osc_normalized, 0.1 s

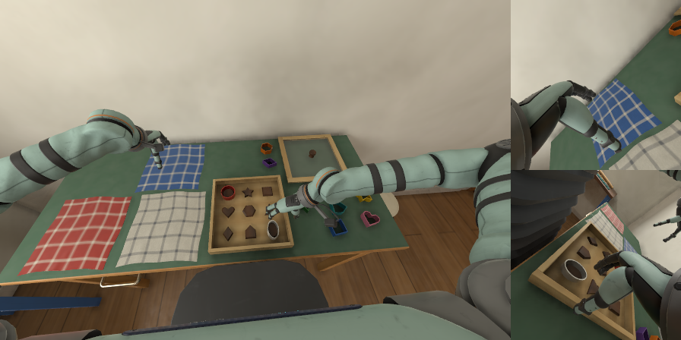R 310 -117 876, 0 0 -100, 11 99 0, 70, tips 13 -2 105, 18 80 105, 4 80 105. L 501 252 998, 0 0 -100, -100 0 0, 81, tips 13 10 103, 18 -89 104, 3 -90 105. Base. Head -5 50. Camera 104 -6 1423, 59 -6 -81, -9 -100 1

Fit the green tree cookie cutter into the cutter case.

[0.068, -0.098, -0.004, 0.002, 0.001, -0.094, -0.78, 0.000, 0.000, 0.000, 0.000, 0.000, 0.000, 0.000, 0.000, 0.000, 0.000, 0.000, 0.000, 0.000, 0.000, 0.000, -1.00, 0.000, 0.000, 0.000, 0.000, 0.000, 0.000, 0.000, 0.000, 0.000, 0.000, 0.000, 0.000, 0.000, 0.000]
